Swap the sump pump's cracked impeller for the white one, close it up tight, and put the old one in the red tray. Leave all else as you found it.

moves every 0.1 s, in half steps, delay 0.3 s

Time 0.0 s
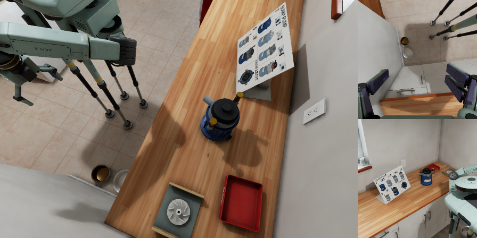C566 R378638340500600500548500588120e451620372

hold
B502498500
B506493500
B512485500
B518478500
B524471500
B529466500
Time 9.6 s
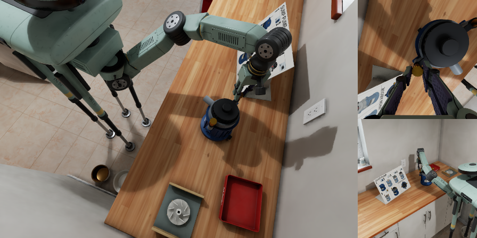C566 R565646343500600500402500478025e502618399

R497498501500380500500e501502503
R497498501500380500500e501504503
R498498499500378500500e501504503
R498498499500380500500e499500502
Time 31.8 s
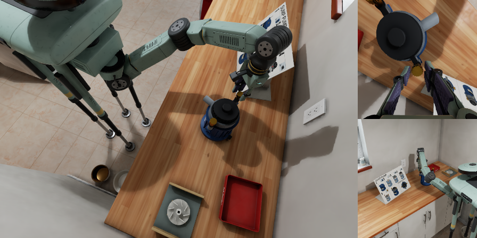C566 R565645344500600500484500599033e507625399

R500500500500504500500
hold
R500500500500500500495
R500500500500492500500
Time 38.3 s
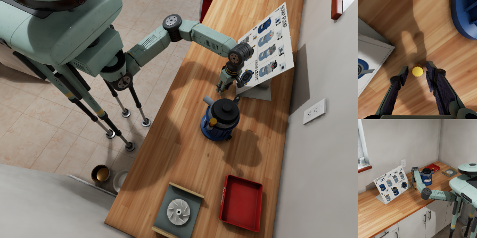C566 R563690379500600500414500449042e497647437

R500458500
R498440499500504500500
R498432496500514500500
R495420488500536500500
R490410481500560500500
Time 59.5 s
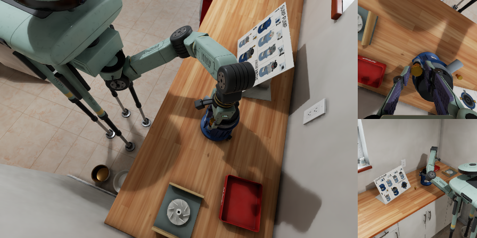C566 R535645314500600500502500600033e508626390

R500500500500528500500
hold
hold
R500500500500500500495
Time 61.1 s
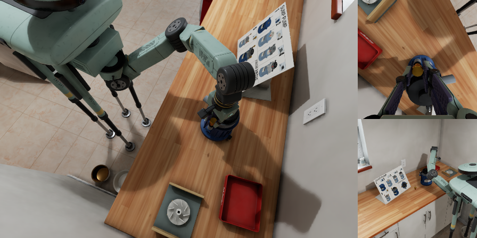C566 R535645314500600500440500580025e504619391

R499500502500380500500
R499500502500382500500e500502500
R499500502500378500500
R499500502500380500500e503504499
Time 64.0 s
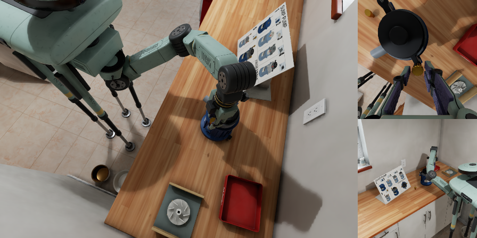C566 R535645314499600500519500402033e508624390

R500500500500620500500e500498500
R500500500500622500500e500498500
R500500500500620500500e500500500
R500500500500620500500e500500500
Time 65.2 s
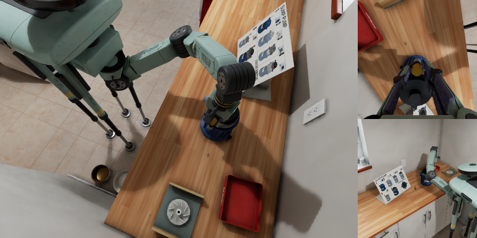C566 R535645314500600500433500574033e508625390

R500500500500620500500e500502500
R500500500500618500500e500500500
R500500500500610500488e500500500
R500500500500572500500
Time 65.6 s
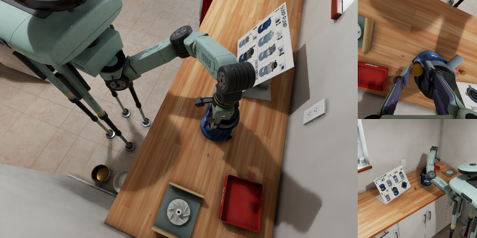C566 R535645314500600500513500599033e508625390

hold
hold
hold
hold
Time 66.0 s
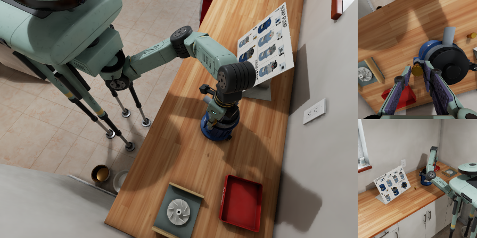C566 R535645314500600500570501572027e509626390

R500500500500492500495
R500500500500452500500
R500500500501408498500
R500500500501386498500e479466509
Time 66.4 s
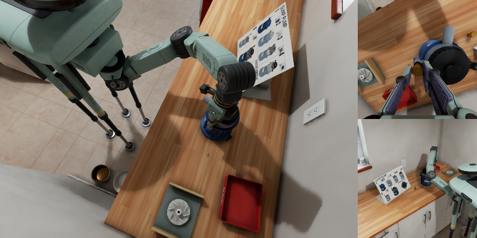C566 R535645314500600500569501572025e509626390

R502500501500380500500
R502500501500380500500e488482505
R502500501500380500500
R502500501500380500500e498498499
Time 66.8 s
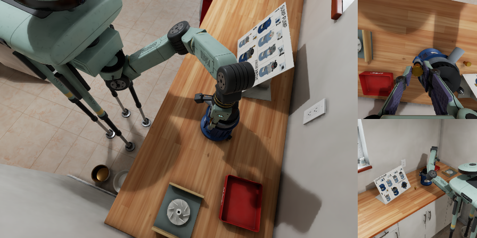C566 R535645314500600500512500599025e506622391

R501500503500382500500e500500500
R501500503500382500500e501502498
R501500503500380500500e498496499
R501500503502378501500e504504498
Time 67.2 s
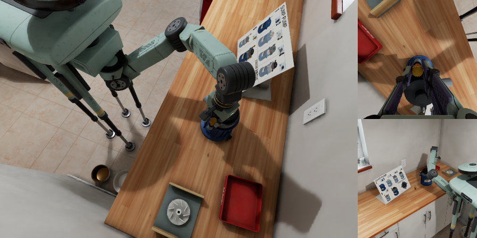C566 R535645314500600500432500573025e504619391

R499500502502380501500
R499500502500380500500e493488501
R498500503500380500500e495492501
R499500502502380501500e498500499
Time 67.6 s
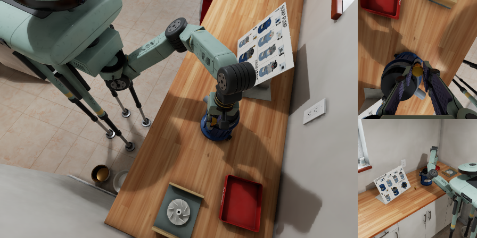C566 R536645314500600500400500496025e504619391

R499500502502380501500e501502498
R499498502500382500500e500500500
R497498501500382500500e499500502
R497498501500380500500e500500500
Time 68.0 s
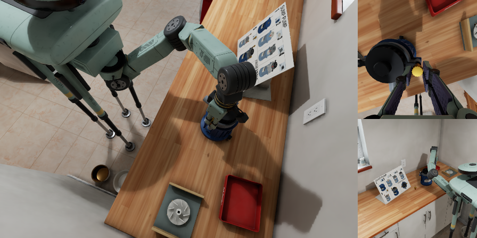C566 R536645314500600500439500420025e503617391

R497496501500382500500e500500500
R497496501500382500500e500500500
R497494501500382500500e500498500
R498494499499380502500e500500500
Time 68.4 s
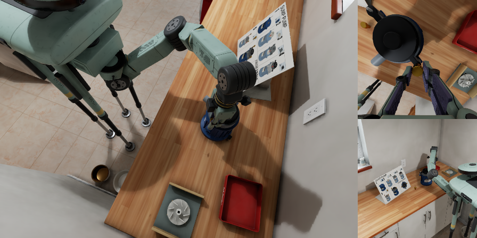C566 R536645314500600500521500402025e503617391

R498494499499388502500e498498499
R498494499500430500500
R500498500500472500500
R500500500500496500500
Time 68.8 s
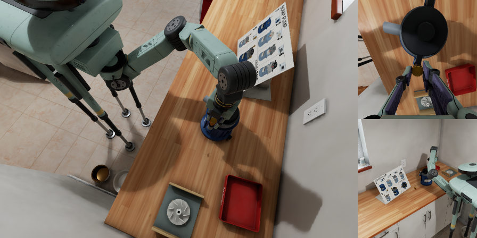C566 R536645314499600500588500452025e503617391

hold
R500498500
R500488500e504504493
R499476502e503504490
R495474504500504500500e501502494
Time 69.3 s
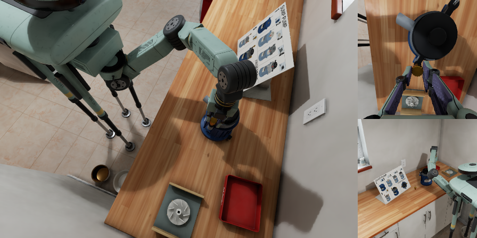C566 R535644314500600500596500472025e503616391

R487476511500512500500e498498503
R472486521500524500500e499500522
R459494532500536500500
R441500547500550500500
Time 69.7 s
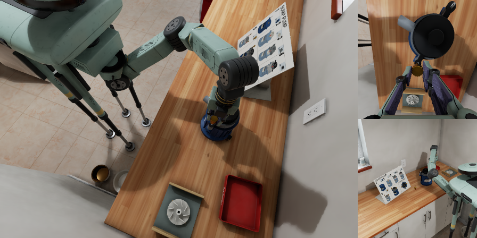C566 R535640314500600500596500471025e503617390

R426500557502562501500
R426502557502564501500
R432506551501562503500e494520554
R443522543501562503500e500528548
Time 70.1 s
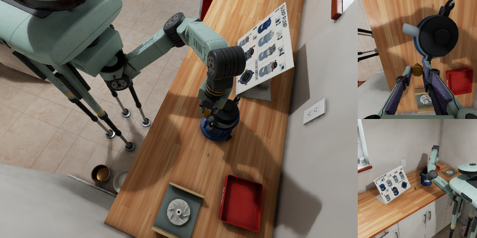C566 R527639321501600499585499448025e502618398

R454540536501562503500e509540540
R466560527502562501500e509540537
R476576518502562501500e506540533
R481588512502564501500e505540535
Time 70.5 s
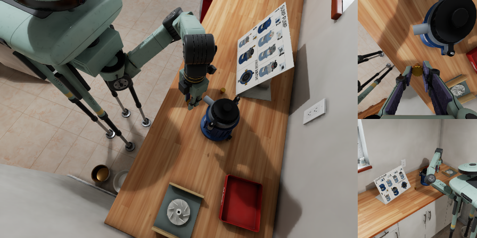C566 R512640332501600499554499416025e501622411

R484598512501570503500e504544537
R484604512501572503500e499538538
R483604513500572500500e494534538
R486598513500564500500e495532534
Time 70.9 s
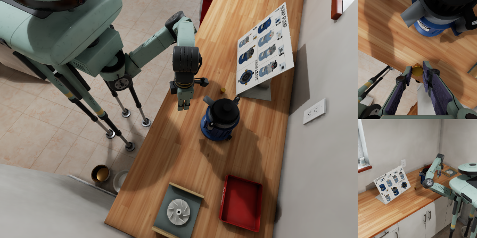C566 R506656336501600500511500401025e503631419

R488588509499552502500e503544527
R494566506499530502500e508544514
R497546501e507530508
R500528500
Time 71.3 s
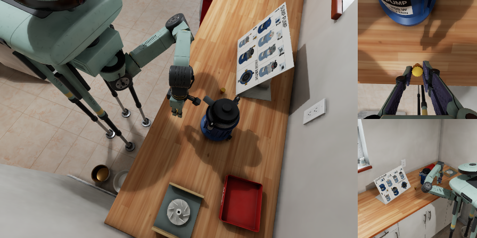C566 R503677339500600501461501408025e502638426

R500518500501500498517
R500510500
hold
hold
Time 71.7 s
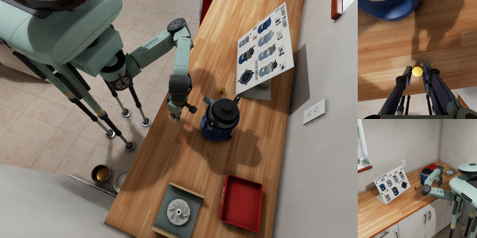C566 R502689339499600500449500414025e504645428

hold
hold
hold
hold
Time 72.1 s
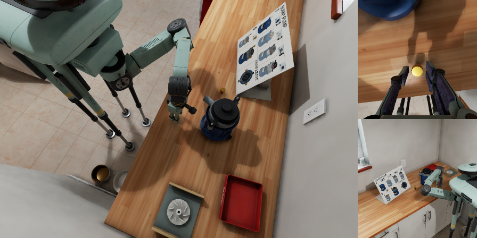C566 R502690339500600501449501414042e504645428

R500478500
R500456500500500500510
R500438500500504500500
R503430499499512502500
R511416497500532500500e494462487
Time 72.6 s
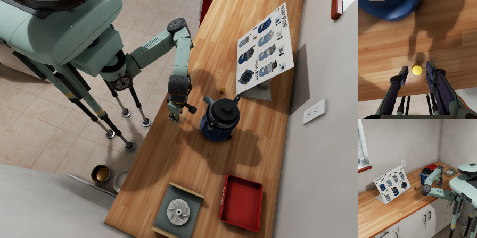C566 R502687339500600501449501414042e504645428

R518404497500552500500e493456480
R521398496500564500500e498460471
R524396495500570500500e494454471
R524404495500568500500e496460466
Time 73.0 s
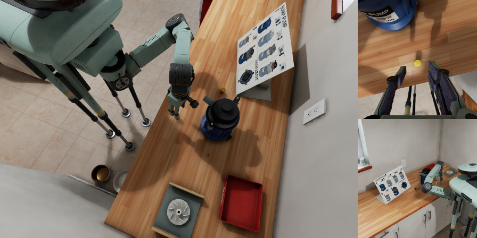C566 R504671339500600500436500423052e502638426

R524410495501564498500e497464464
R534426492501562498500e491458467
R548442488501564498500e484450472
R563464486500562500500e489462471
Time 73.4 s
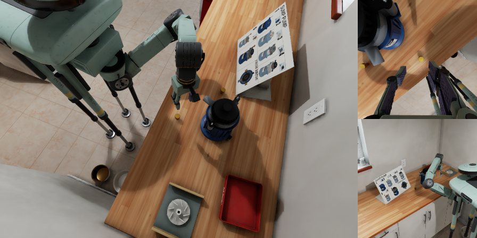C566 R508650338499600500407499462052e501629420

R576484484500560500500e500478468
R592496481501564498500e509490459
R602500478499568497500e514494451
R606502475499568497500e516496444
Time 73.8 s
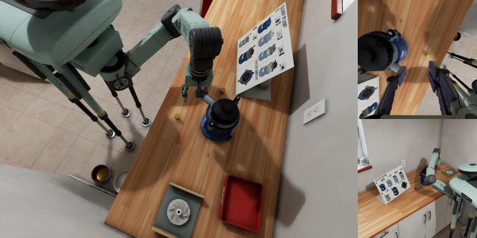C566 R519639336499600500400499507052e499621413

R600502479499564497500e515496442
R582502482499554497500e511496449
R557502489499538497500e508498461
R532502493500520496500e502498480
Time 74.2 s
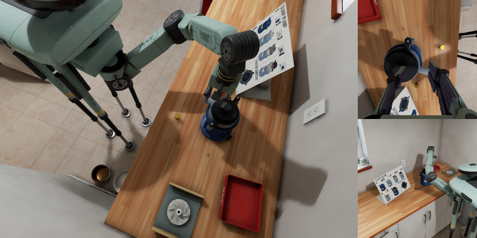C566 R540638331499600500415499552052e502619403

hold
hold
R502500501500500500500
hold
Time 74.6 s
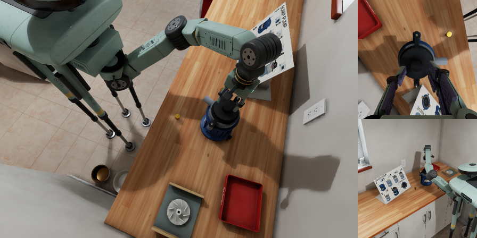C566 R550638329500600500429500571052e504619394

hold
R500516500
R500532500
R501542498
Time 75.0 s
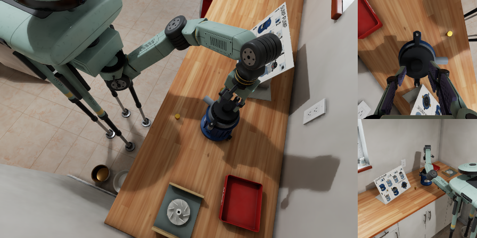C566 R550638329500600500430500571052e504619394

R501536498
R500522500
hold
hold
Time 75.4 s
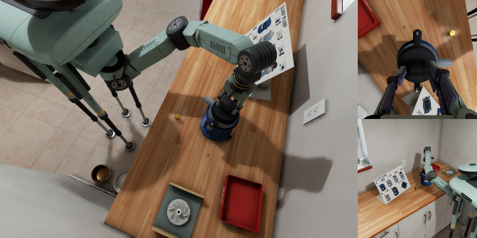C566 R550645329500600500429500571052e505621396

R500498500500500500476
R501500498
hold
hold
hold
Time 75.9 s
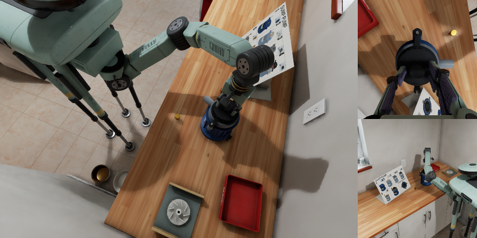C566 R550647329500600500429500571052e505622398

hold
hold
R500500500500500500492
hold
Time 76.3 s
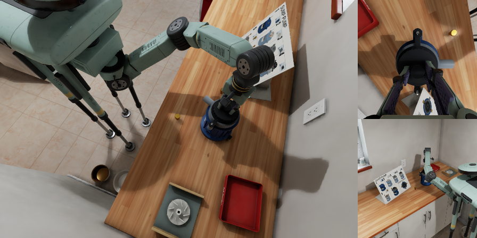C566 R550647328500600500430500571034e505622397

hold
hold
hold
R500486500
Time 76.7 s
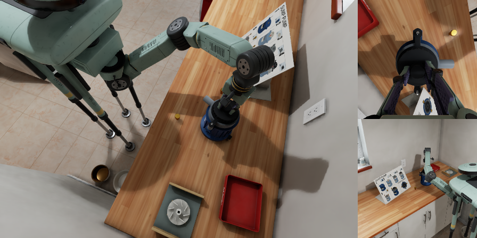C566 R550647328500600500429500571034e505622397

R500474500
R500466500
R498468499
R492472493
R481482485
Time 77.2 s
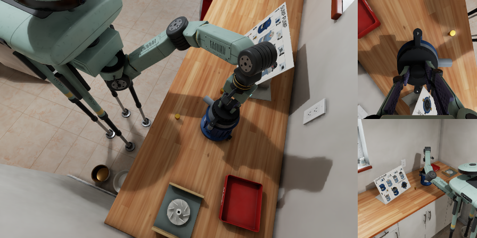C566 R550643329500600500429500571034e505621396

R465490469
R451496453
R432500438
R422500430
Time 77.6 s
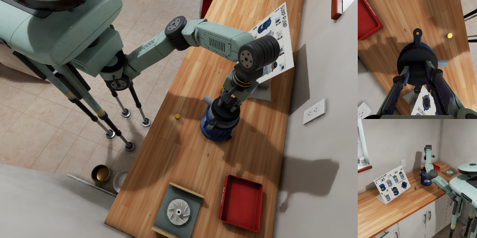C566 R548638326500600500429500571034e504619393

R417498423
R419498424e501498457
R417500423e504504452
R418502426e503504446
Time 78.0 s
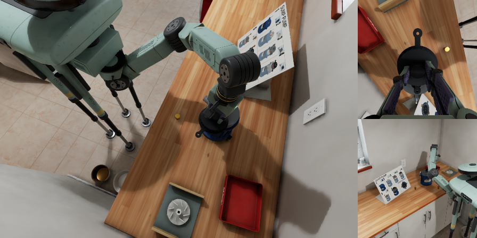C566 R534638313501600501429500571034e503617389

R416510425e498502446
R420520427e496502447
R423538429e499510449
R427552433e514534448
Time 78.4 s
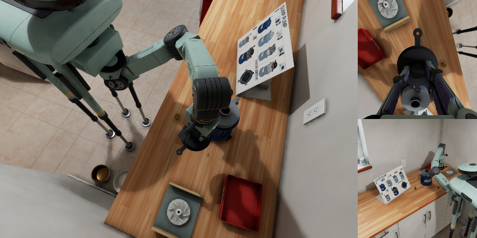C566 R516638297500600501429500571034e503616379

R431560435e516542447
R433564436
R432566438
R432566438
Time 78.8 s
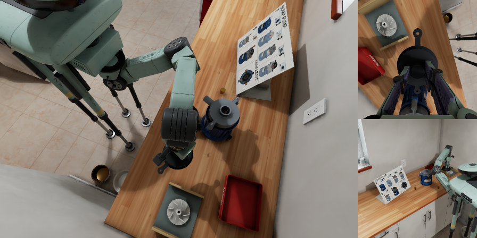C566 R500647283500600501429500571034e504619367

R433564439
R432564438
R433564439
R435562440
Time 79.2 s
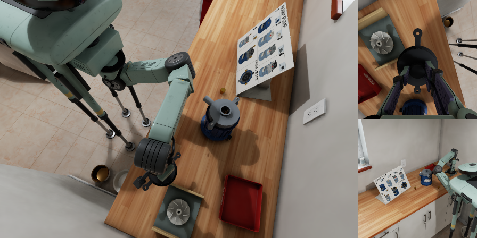C566 R486661269500600501429499571034e504625355

R442558444
R452548454
R462542465
R473538475
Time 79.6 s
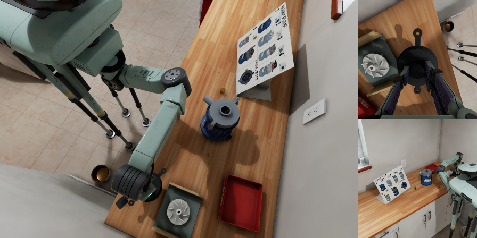C566 R472674257500600501430499571034e500630342

R486536488
R494536494
R500528500
R502522501498500499518
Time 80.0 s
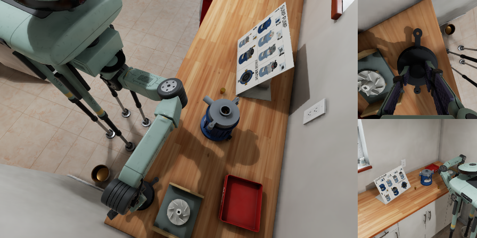C566 R465684250500600501429500571034e497634333

R500510500
hold
R500500500
hold
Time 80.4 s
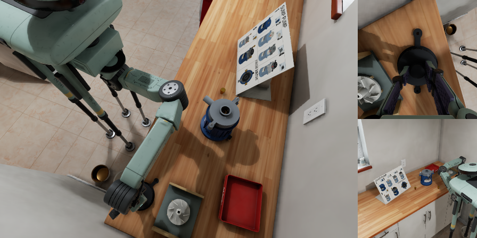C566 R464689250501600500429501571039e498636333

hold
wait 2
R500478500
R500458500500500500510
R502444504
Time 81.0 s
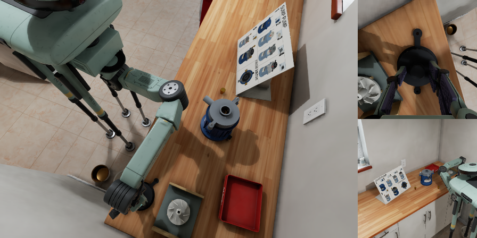C566 R464689250501600500429501571052e498637333

R508444507
R520450518
R533462530
R550464545
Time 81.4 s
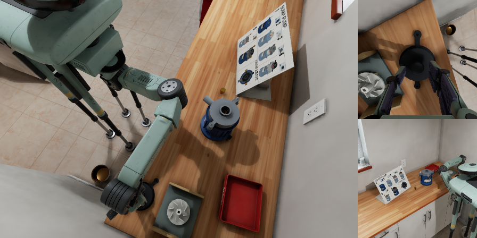C566 R464682250501600500430501571057e497634333

R562462556
R569458565
R571458566502500501500
R574458568
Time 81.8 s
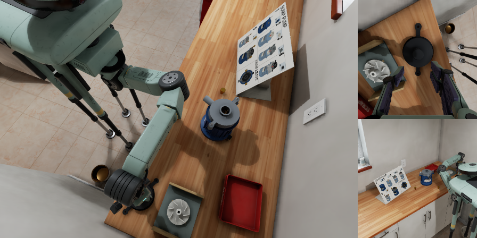C566 R471673256501600499429501571062e499629340

R571458566
R571458566
R573458567
R574460565
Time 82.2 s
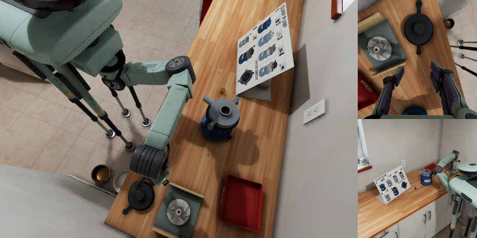C566 R486664270500600500430500571062e505627355

R572460564
R573458567
R574458568
R574464568
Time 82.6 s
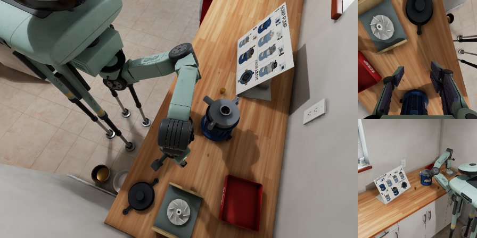C566 R501655284500600500430500571062e508625368

R574470568
R577480571
R578490572e498500547
R578498572e497498546
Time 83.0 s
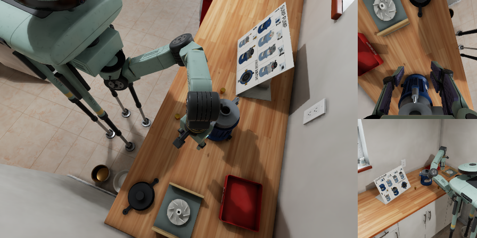C566 R517647298500600500430500571062e508624379

R578500572e494498543
R577500571e494498538
R572500564e495498529
R560500553e495498520
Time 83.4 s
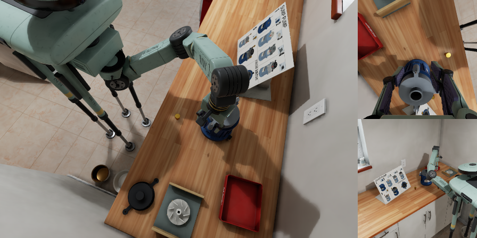C566 R533644313500600500430500571062e508624389

R541500537e495498513
R521500519
hold
hold
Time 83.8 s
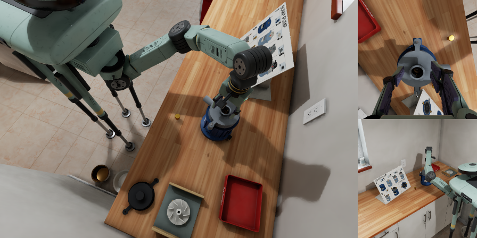C566 R548644326500600500430500571062e507624395

hold
R498518499
R498534499
R500542500
